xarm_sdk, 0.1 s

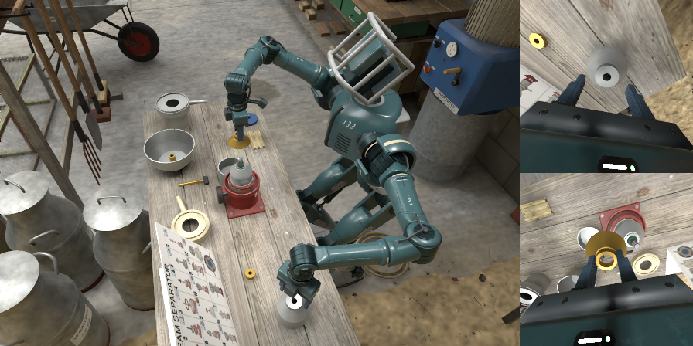R 477 -62 1012, 0 0 -100, 0 100 0, 35. L 438 491 856, 2 -1 -100, -60 80 -1, 73. Base. Camera 654 885 1854, -18 -65 -74, -97 25 1
right.set_servo_cartesian([476.7, -62.0, 1011.6, 179.9, 0.1, -180.0])
right.set_gripper_position(268)
left.set_servo_cartesian([437.7, 490.6, 856.0, -179.2, 0.6, -142.9])
left.set_gripper_position(562)
base.move(0.0, 0.0, 0.0)

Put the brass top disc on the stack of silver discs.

right.set_servo_cartesian([477.4, -58.3, 1011.6, 179.9, 0.1, -179.9])
right.set_gripper_position(180)
left.set_servo_cartesian([437.6, 490.8, 856.0, -179.2, 0.6, -142.9])
base.move(0.0, 0.2, 0.0)
